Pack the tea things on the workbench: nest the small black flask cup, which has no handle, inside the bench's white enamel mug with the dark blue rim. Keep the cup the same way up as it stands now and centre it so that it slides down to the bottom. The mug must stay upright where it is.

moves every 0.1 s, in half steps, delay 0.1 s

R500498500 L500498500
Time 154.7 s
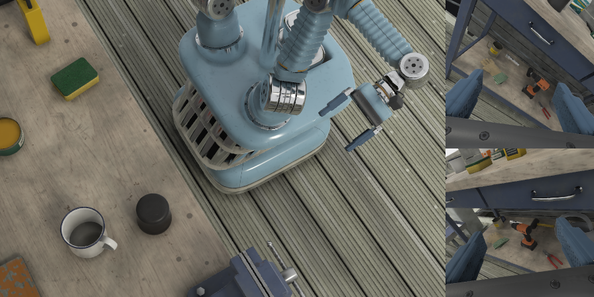C564 R445841561460518410411515543094e544842634 L583835429422535448437458566094e584825525

R500494500 L500494500
R500480500e500482500 L500480500e500482500
R499464498e500464500 L499464498e500464500
R499448498e500452500 L499448498e499452498
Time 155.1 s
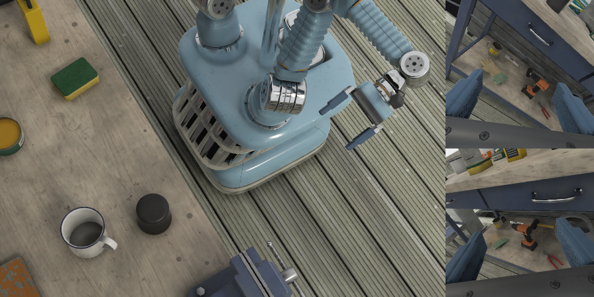C564 R445838561460518410411515543094e545841634 L583833429422535448437458566094e584824525

R500444500e499452498 L500444500e499454498
R500444500e499452498 L500444500e499454498
R500450500e499454498 L500450500e500454500
R499454498e500454500 L499454498e500456500
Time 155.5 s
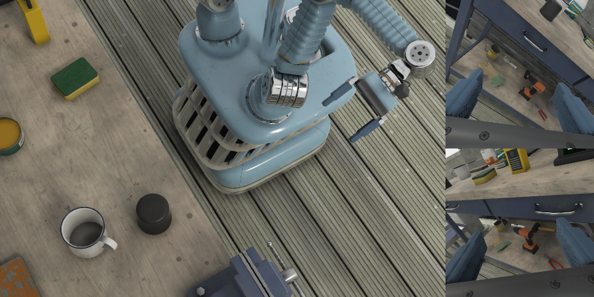C564 R445828561460518410411514543094e544832634 L583822429422535448437458566094e584815524

R500456500e500456500 L499456498e500456500
R500458500e501456502 L500460500e501456502
R500468500e499462504 L500470500e501458504
L500484500
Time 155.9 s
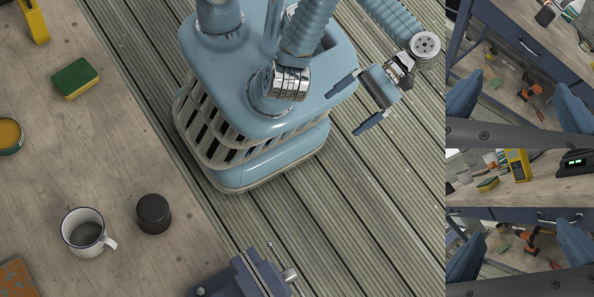C564 R445820561460518410411515543094e545823634 L583814429422535448437458566094e584806524

hold
hold
hold
hold
L478494485492498503500
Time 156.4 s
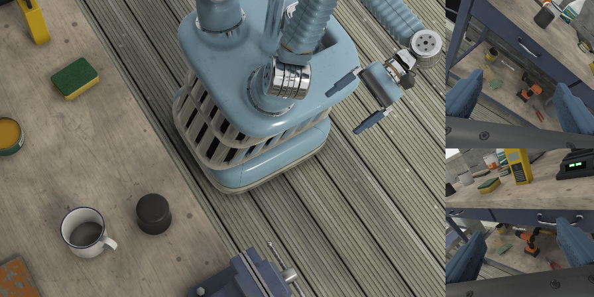C564 R445819561460518410411515543094e545820634 L583813429422535448437458566094e584803525

L454492467485494505500
L428492451477492506500
L414494443469492507500
L405494440464492506500
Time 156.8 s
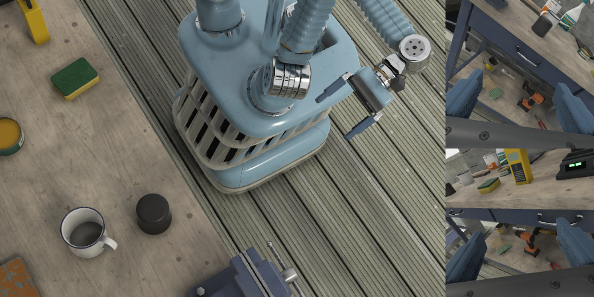C564 R445819561460518410411515543094e545820634 L575812423423528443436462567094e583803527

L405492440464492506500
L403490441464490506500e510502499
L402488444466488506500
L399488449470486506500
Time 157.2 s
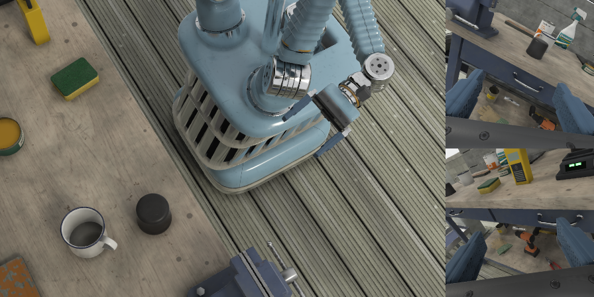C564 R445819561460518410411515543094e545820634 L557811412425510434434476571094e584804528

L399486453475484509500e512496479
L397486462484480510500e491490480
L396484469494478508500e466484482
L396484477505478502500
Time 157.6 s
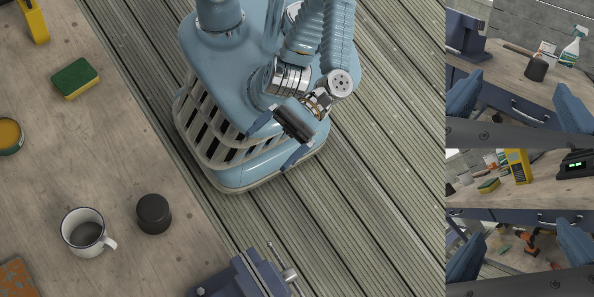C564 R445819561460518410411514543094e545820634 L537809402433495426427485567094e585803524

L395482480513480495500
L395478478516484486500
L394476472516488479500
L400470463514494474500
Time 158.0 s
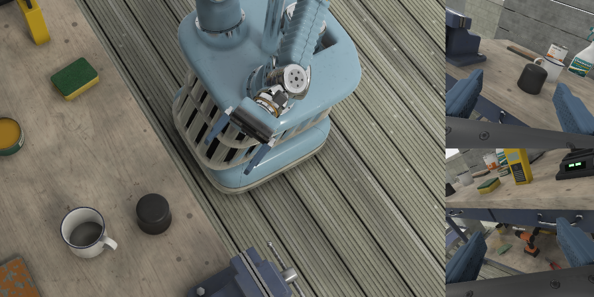C564 R445819561459518410411515543094e545820634 L516806397443502418419483555094e577800520

L404470458511498471500e556494340
L417478457511502471500e516498354
L433484462508504476500
L456488473507506483500
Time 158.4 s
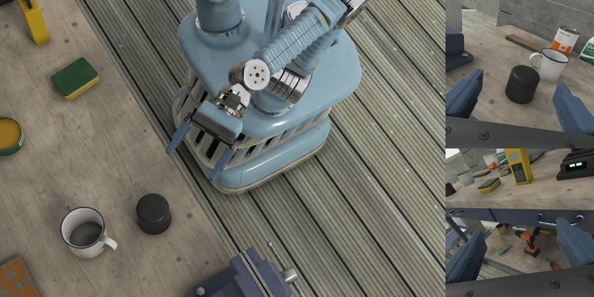C564 R445819561460518410411515543094e545820634 L497801389448520417415494552094e585798493

L474490480504504488500
L488492489
hold
hold
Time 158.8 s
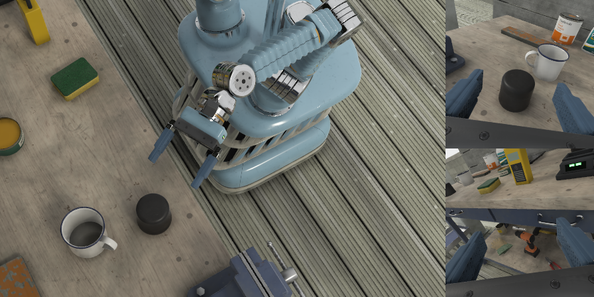C564 R445819561460518410411515543094e545820634 L491800384448528420416500555094e582798482

hold
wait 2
L504496501
hold
hold
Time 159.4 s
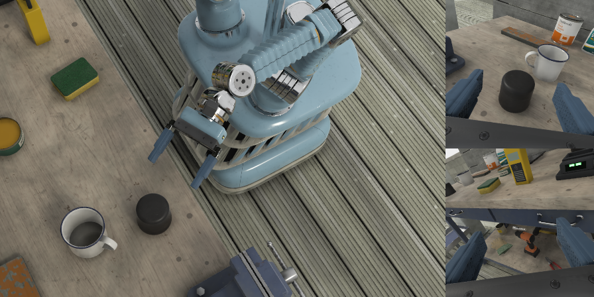C564 R445819561460518410411515543094e545820634 L491800384448528419416500554094e582798482

hold
L485510482
L470526462500502500500
L457542443
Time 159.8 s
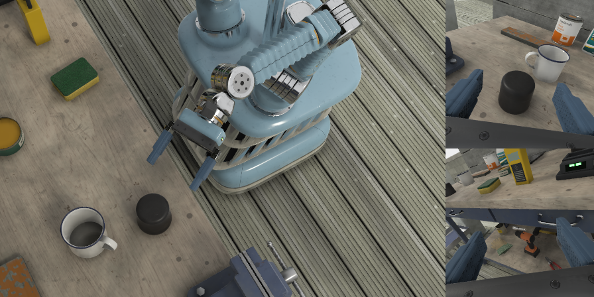C564 R445819561460518410411515543094e545820634 L489801382448528419416500555094e581798481

L455548438
L462542448
L472532463
L484516480
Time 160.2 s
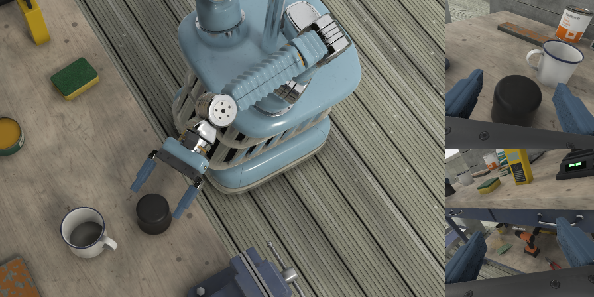C564 R445819561460518410411515543094e545820634 L481810371447528420417500555094e574800470

L491510486
hold
hold
hold
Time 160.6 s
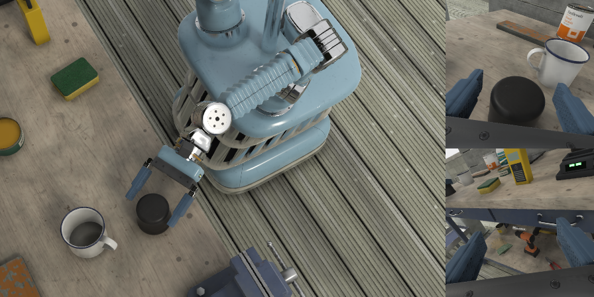C564 R445819561460518410411515543094e545820634 L479812369447528420417500555094e572801466

L501496502500500500475
hold
hold
hold
hold
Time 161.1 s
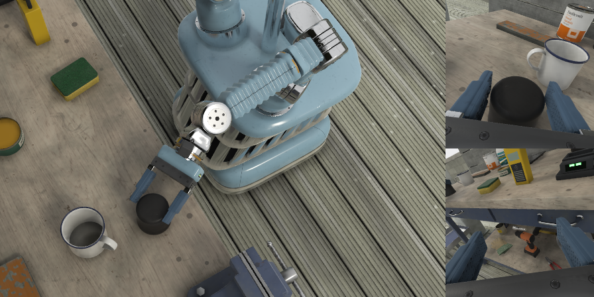C564 R445819561460518410411515543094e545820634 L479812369447528420417500555071e572801466

hold
L503478501500500500497
L502454499
L498424501497504503497
L491406499495506504500
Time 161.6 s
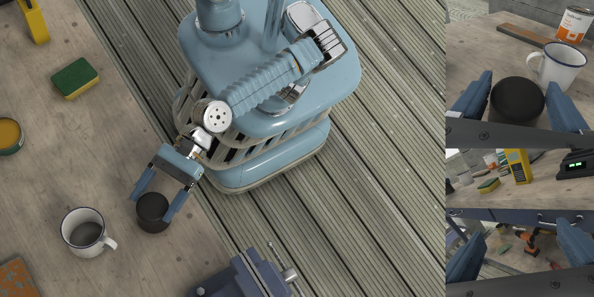C564 R445819561460518410411515543094e545820634 L479809368447528420417500555071e572801466

L476400493494508506500
L455408488494508506500
R500498500 L431436480492508507500
L414464473491508505500
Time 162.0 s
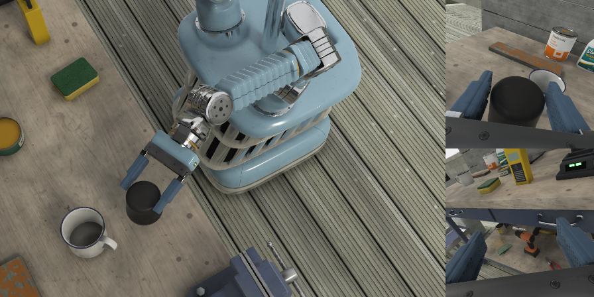C564 R445819561460518410411515543094e545820634 L474791367442524422419499559071e567803461

L405486470491508505500
L405498470494508506500
L415506475494506506500
L433510479
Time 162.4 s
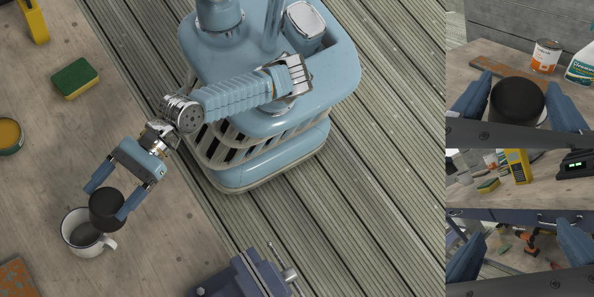C564 R444819561460518410411515543094e545820634 L457787361437518424423500564071e551810449

L457508488
L476504493
L489500498
hold
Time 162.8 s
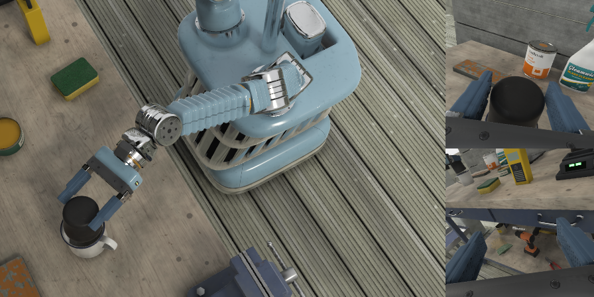C564 R444819561460518410411515543094e545820634 L446790358436516425424500565071e541816445

hold
hold
L503500501
L501504502
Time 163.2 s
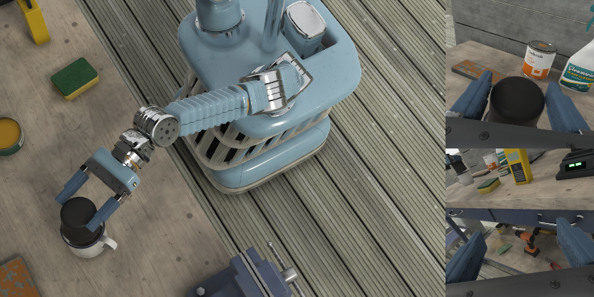C564 R444819561460518410411515543094e545820634 L446790358436516425424500565071e540816445

L500508500498502501500
L500508500
L502506499
L503504503
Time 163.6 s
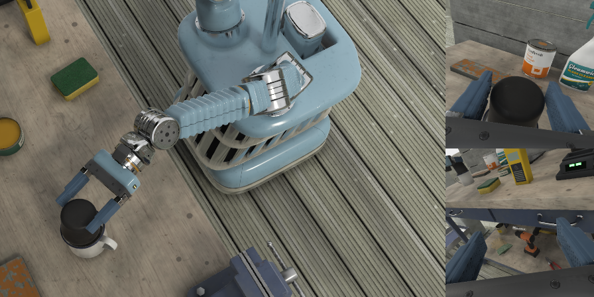C564 R444819561460518410411515543094e545820634 L446792358436515425424500565071e542816445

L504502505
L506500504501500497500
L504500505
L503500503503500497500
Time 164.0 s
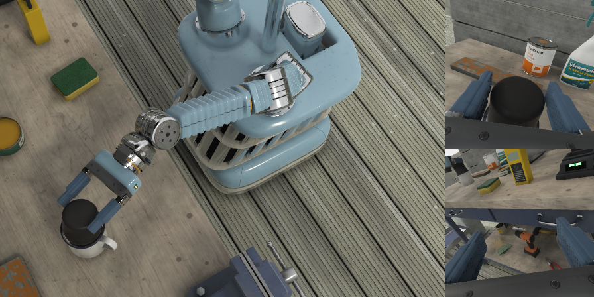C564 R444819561460518410411515543094e545820634 L446793358436516425424500565071e543815445

L501502502505500496500
L499504498507500495500
L497508497508500493500
L497510497508500493500
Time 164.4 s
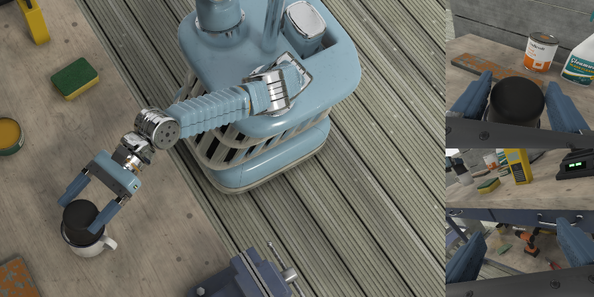C564 R444819561460518410411515543094e545820634 L446794358436521426424500565071e542816444

L499508496506500494500
L499508496505500496500
L499510498
L499510498502500499500
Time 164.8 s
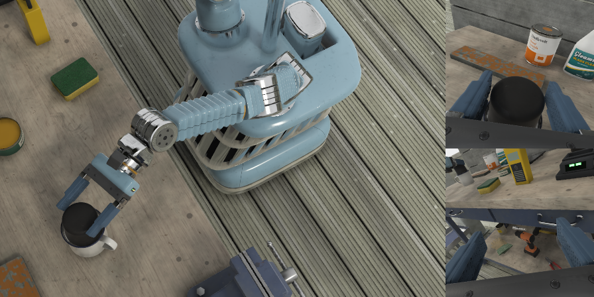C564 R444819561460518410411515543094e545820634 L445797357437526427424500565071e538818443

L502510499
L500508500502500499500
L500508500
L498508501
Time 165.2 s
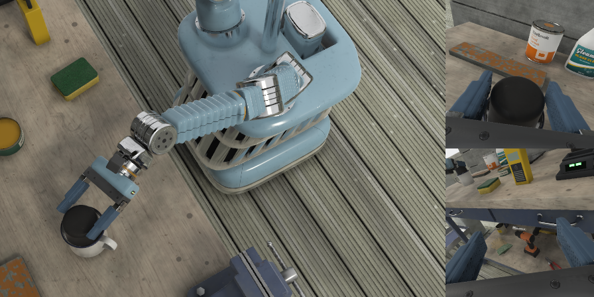C564 R444819561460518410411515543094e545820634 L445799357437528427424500565071e539818443

L500510500
L500510500
L500508500
L503508501
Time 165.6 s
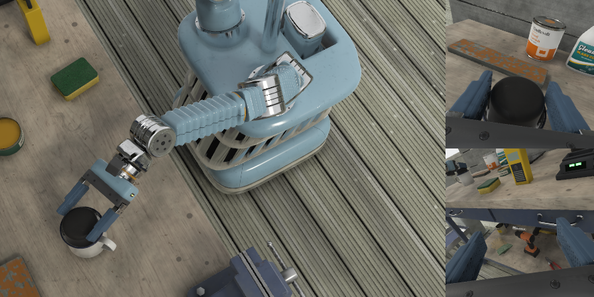C564 R444819561460518410411515543094e545820634 L444802356437528427424500565071e540818443

L503508501
L503508501
L503506501
L503504501
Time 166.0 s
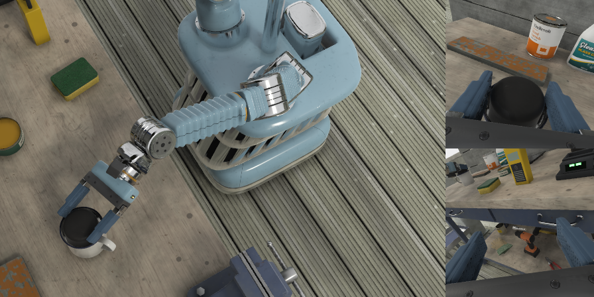C564 R444819561460518410411515543094e545820634 L444804356437528427424500565071e541818443

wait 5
L501496502
hold
hold
L501496502500500500513
hold
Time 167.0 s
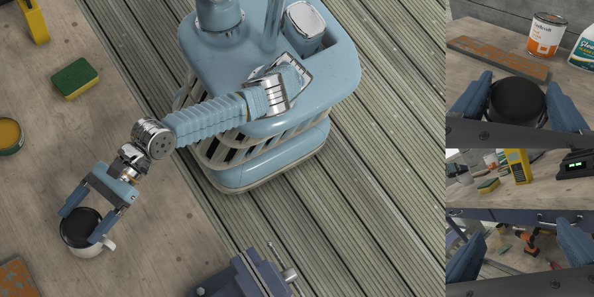C564 R444819561460518410411515543094e545820634 L445805356437528427424500565071e542817443

hold
hold
hold
hold
L503496501500500500510
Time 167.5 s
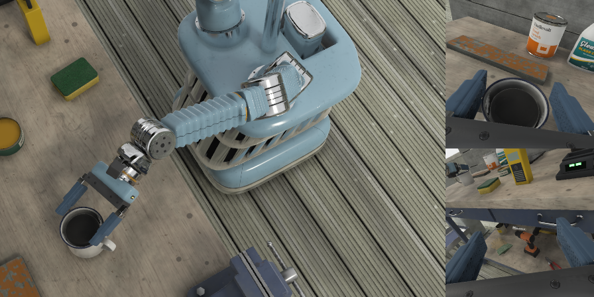C564 R444819561460518410411515543094e545820634 L444805356437528427424500565084e542817443

L504484505
L507468508
L522448526
L543432549
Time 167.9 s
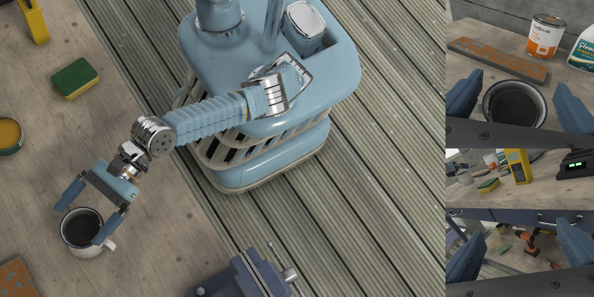C564 R444819561460518410411515543094e545820634 L445802357437528427424500565094e541817443

L563430569
L570446579
L565466575
L554480563
